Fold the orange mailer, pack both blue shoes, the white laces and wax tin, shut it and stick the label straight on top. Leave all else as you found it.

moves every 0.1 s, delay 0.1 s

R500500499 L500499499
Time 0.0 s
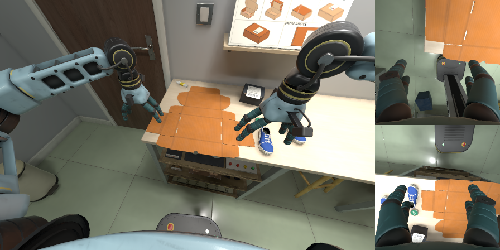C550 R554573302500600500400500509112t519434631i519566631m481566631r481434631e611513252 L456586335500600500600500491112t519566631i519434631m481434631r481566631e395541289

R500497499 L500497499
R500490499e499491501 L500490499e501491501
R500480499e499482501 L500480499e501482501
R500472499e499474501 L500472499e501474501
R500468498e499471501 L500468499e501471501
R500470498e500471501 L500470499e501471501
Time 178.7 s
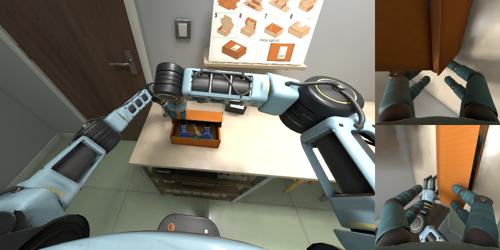C550 R493583344507581558489559420054t519465631i519535631m481535631r481465631e564541296 L488630384559579518419558509029t519523631i519477631m481477631r481522631e433577301

R499531483i500501500
R499533489498500500500
R500533495496500500500m500501500e499523502
R501531505493500501500i500502500
R503528514489500501500
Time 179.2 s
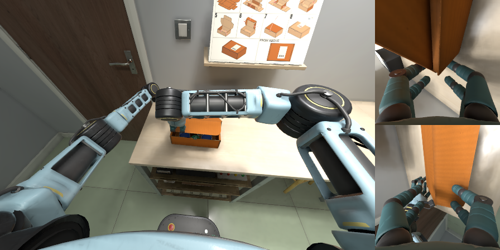C550 R492596338507582557489558419054t519465631i519535631m481535631r481465631e564547296 L488630385559579518419558509029t519523631i519477631m481477631r481522631e433577301

R504525522484500502500
R504523524481500502500
R504521522482500503500
R503520517486500502500i500498501
R502520510m500497501
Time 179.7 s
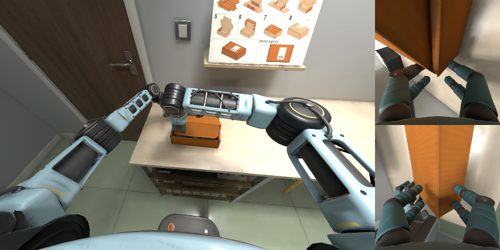C550 R493607345505592539488539409058t519465631i519538631m481538631r481465631e562554296 L488630385559579518419558509029t519523631i519477631m481477631r481522631e434577301

R501520503500500500500i500496501m500495501
R501519496504500500500i500495500
R500518491507500500500i500494500m500493500
R500513492
Ri500494500m500494500
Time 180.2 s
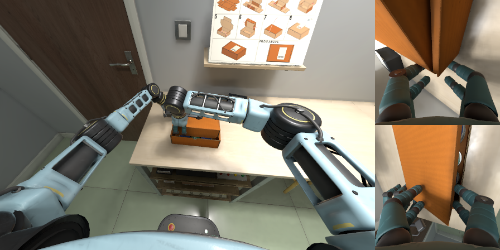C550 R493614346504594535488535407057t519465631i519538632m481538632r481465631e561558296 L488630385559579518419558509030t519523631i519477631m481477631r481522631e434577301

Ri500495499m500494499
hold
hold
hold
R501501501494500501500
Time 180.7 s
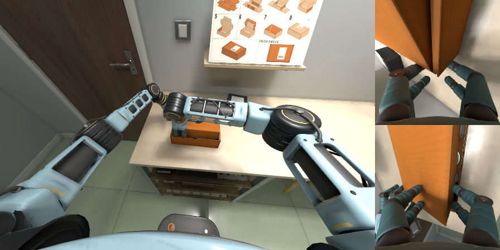C550 R493616344504593537488538408054t519465631i519535631m481535631r481465631e561559296 L488630385559579518419558509030t519523631i519477631m481477631r481522631e434577301

R501502501488500501500m500497500
R501504500482500502500
R501505499480500503500i500498500
R501508498478500503500t500501500
R501509499477500503500r500501500
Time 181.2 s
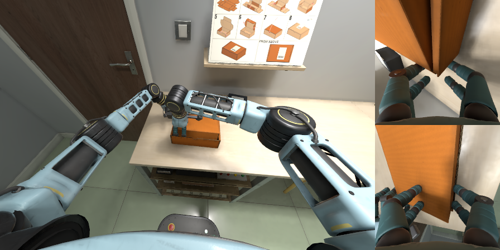C550 R493617344502598521488521403056t519464631i519536631m481536631r481464631e559560296 L488630385559579518419558509030t519523631i519477631m481477631r481522631e434577302

R501511499477500503500i500496500
R501511498478500503500t500501500
R501509498483500503500m500495499
Ri500499500m500498500
Ri500502500m500502500
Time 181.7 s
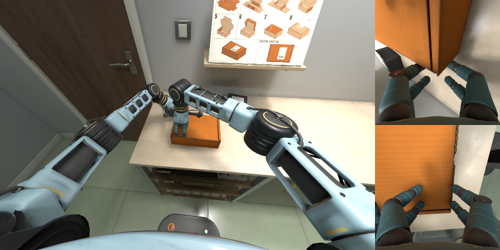C550 R493621343499600493488493401052t519464631i519533631m481532631r481465631e550562295 L488631384559579518419558509030t519523631i519477631m481477631r481522631e433577301

hold
R500502498499500500500m500503500
R500502498
hold
R501497498 Lt500506500i500493500m500493500r500507500
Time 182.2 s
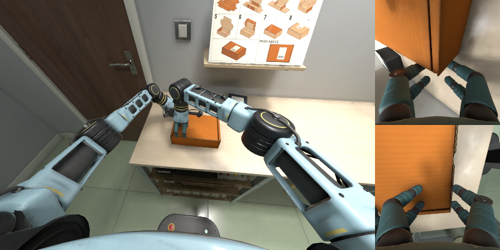C550 R492621344499600492488492401054t519464631i519535631m481535631r481465631e549562295 L487631384559579518419558509029t519523631i519477631m481477631r481522631e433577301

R506476498 Lt500518500i500479500m500481500r500519500
R514453498501500500500 Lt500529500i500463498m500471500r500529500
R535447499509501497500e545475506 Lt500526500i500472499m500473500r500527500
R556457499518503494500 L501496498i500485500
R575475498524504492500 L500485500i500496500
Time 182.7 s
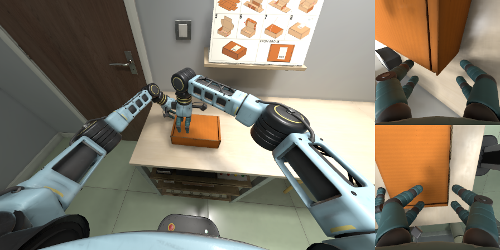C550 R498609344500600496487496401054t519465631i519535631m481535631r481465631e554558296 L488630384559579518419558509091t519553631i519446631m481449631r481551631e433577301

R585488498527504492500t500499500 L499471502m500497500
R589496498527504492500 L497460504e495482506
R590499498527504492500 L495456504e494480505
R590500498528504492500 L494456500500500502500e492481505
R590500499528504493500 L495460494499500504500e490482504
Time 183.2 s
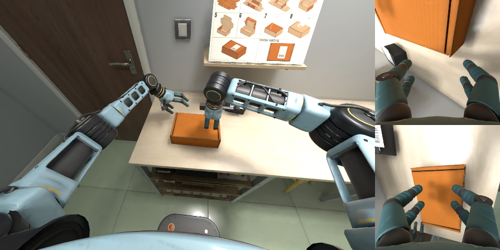C550 R530604345511594531483533407054t519464631i519535631m481535631r481465631e587554290 L486618386558579518419558509095t519556631i519444631m481444631r481556631e431573302

R590500499528503493500 L496468488498501510500e493483504
R587501501528503493500 L497478483497502515500
R574503512530503493500 L496487479495503520500
R555505526531503493500 L497493476495503522500
R524507546532503493500 L496496474494503523500
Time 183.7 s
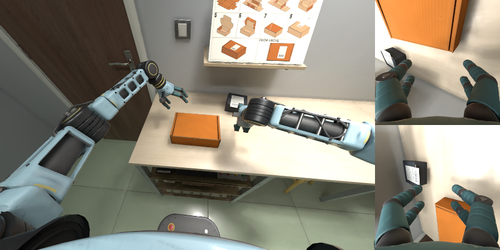C550 R563604348520574564484567428054t519464631i519535631m481535631r481465631e612555270 L484608381545588514411544509096t519556631i519444631m481444631r481556631e427567304

R496510562531503493500 L496497473494503523500
R475512573531502494500e457525544 L495498472493503523500
R467512574529501495500 L495498472493503523500
R472508554522500496500 L496498471493503523500
R481504530 L497497472494503522500
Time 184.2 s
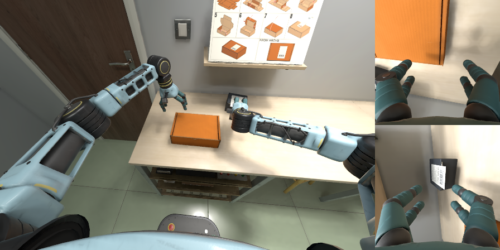C550 R562608373528542586488591460055t519464631i519535631m481535631r481465631e605563276 L482607371516599506402516510096t519556631i519444631m481444631r481556631e429562305

L498498478495503517500
L499498486
R498499500
hold
hold
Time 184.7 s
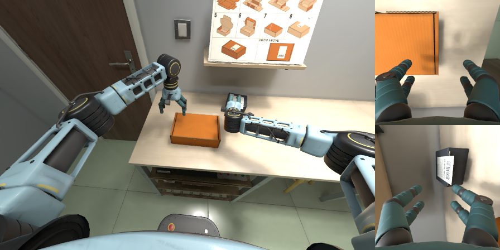C550 R559608378528534589489594467055t519464631i519535631m481535631r481465631e599566281 L481607365499600501401499513096t519556631i519444631m481444631r481556631e433560306

hold
R500499499
hold
L499500499
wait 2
R506508499501501500500t500512500i500488500m500488500r500512500
R513518500
R520526500502501499500t500512500i500488500m500488500r500512500
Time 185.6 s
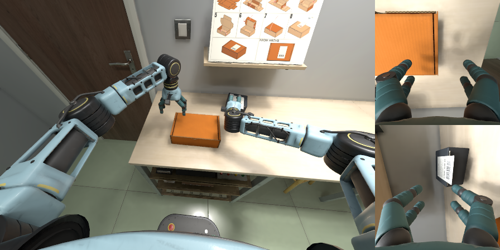C550 R559609378528534590489594467050t519467631i519533631m481533631r481467631e599566281 L481607365499600500401499513096t519556631i519444631m481444631r481556631e433560306

R522529500t500502499i500496499m500496499r500504499
R522528502503500499500t500506499i500491498m500491498r500509498
R521526505t500501500i500498500m500498500r500502500
R517520511503500499500t500505500i500493499m500494499r500507499
R514513515t500499501i500501501m500502501r500498501
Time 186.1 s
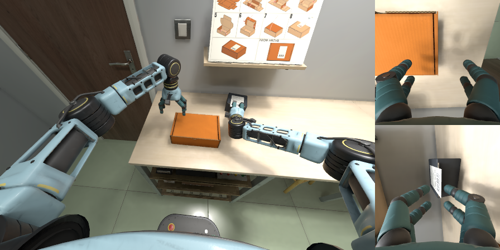C550 R567619380530531590490595470024t519479630i519519630m481520630r481480630e599571279 L481607365499600500401499513096t519556631i519444631m481444631r481556631e433560306

R510507517503500499500t500503499i500496499m500496499r500504499
R508503516t500499500i500503501m500502501r500498501
R505501513502500499500
R504500511m500502501
hold
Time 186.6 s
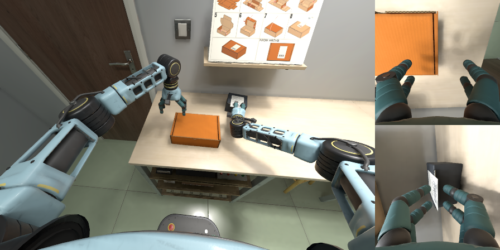C550 R572623386530528591491596473023t519480631i519519631m481520631r481481631e596573280 L481607365498600500401498513096t519556631i519444631m481444631r481556631e433560306

Rr500499500
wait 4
R499499499
hold
R499499500
hold
hold
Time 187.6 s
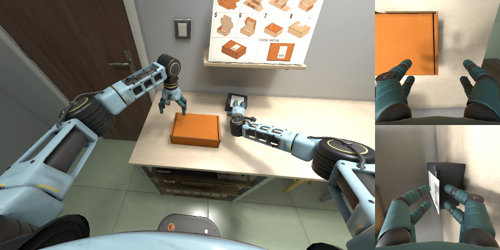C550 R572623388530528591491596474025t519480631i519520631m481520631r481480631e595573281 L481607365499600500401498513096t519556631i519444631m481444631r481556631e433560306

hold
Rt500504500i500495500m500495500r500505500
hold
Rt500504500i500495500m500495500r500505500
Rt500504500i500495500m500495500r500505500
Rt500504500i500495500m500495500r500505500
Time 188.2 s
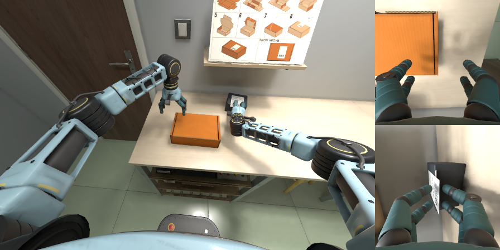C550 R572623388530528591491596474017t519483631i519516631m481516631r481484631e595573281 L481607365499600500401498513096t519556631i519444631m481444631r481556631e433560306

Rt500504500i500495500m500495500r500505500
Rt500504500i500495500m500495500r500505500
Rt500504500i500495500m500495500r500505500
Rt500504500i500495500m500495500r500505500
Rt500504500i500495500m500495500r500505500
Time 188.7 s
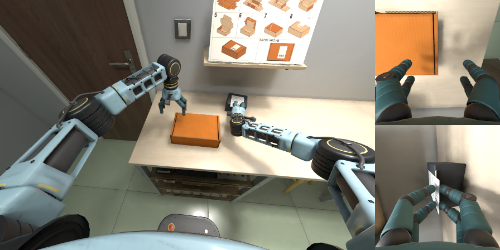C550 R572623388530528591491596474003t519490631i519509631m481509631r481491631e595573281 L481607365499600500401499513096t519556631i519444631m481444631r481556631e433560306

R499495498t500504500r500501500
R498476494t500501499i500497498m500497498r500504498
R497455487t500504497i500491495m500492495r500510495
R496445470501499500500t500507496i500485492m500487493r500515492e530473486
R497446453501498500500t500508497m500486493r500515493
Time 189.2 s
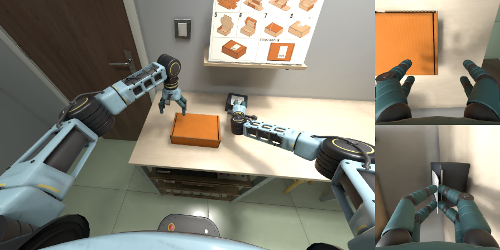C550 R572618387530528591491596473000t519493630i519506631m481506631r481493631e597571280 L481607365499600500401499513096t519556631i519444631m481444631r481556631e433560305

R499463439502497500500r500514493
R501479429502496500500
R501491424502496500500
R496496423502496500500t500507496
R479499433502495500500
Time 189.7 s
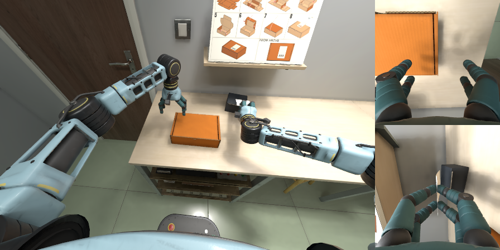C550 R572604365526526593493596475000t519493630i519505631m481506631r481494631e613564268 L481607365499600500401499513096t519556631i519444631m481444631r481556631e433560306

R459500447502495499500e500506498
R441502466502495499500e483512522
R428503481502495499500e469517538
R422503490502495500500e457521545
R420503494502495500500
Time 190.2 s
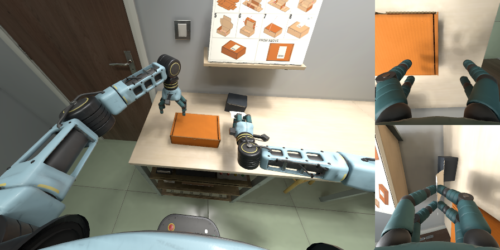C550 R557605346520524595495597477000t519493630i519505631m481506631r481494631e612567267 L481607365498600500401498513096t519556631i519444631m481444631r481556631e433560306

R420502495502495500500
R420503495502495500500 L499499498
R420503495502495500500
R424503496501495500500
R444501496501496500500
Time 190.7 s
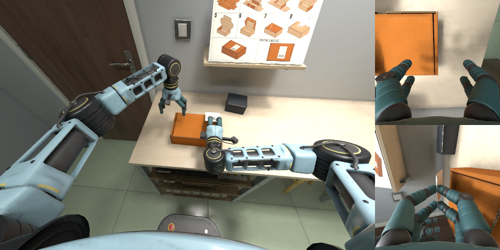C550 R526606345515521597496598479000t519493630i519505631m481506631r481494631e592576283 L481607365498600500401498513096t519556631i519444631m481444631r481556631e433560306

R468500497
hold
R498500499500499500500
R500500499
hold
